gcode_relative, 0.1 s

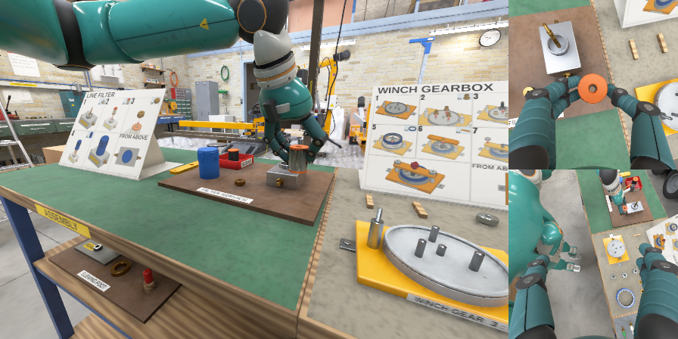R 366 -109 467, -10 62 -78, 99 17 1, 126, tips 0 -75 146, 12 74 147, -12 74 147. L 498 279 121, 53 5 -85, 8 -100 -1, 32, tips 0 25 146, 12 -24 146, -12 -24 147. Base. Head 46 17. Camera 173 67 205, 66 69 -30, 72 -70 0

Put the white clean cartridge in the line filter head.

T2 G91 G1 X11.7 Y11.8 Z12.1 A0.0 B0.0 C1.1 S16.7
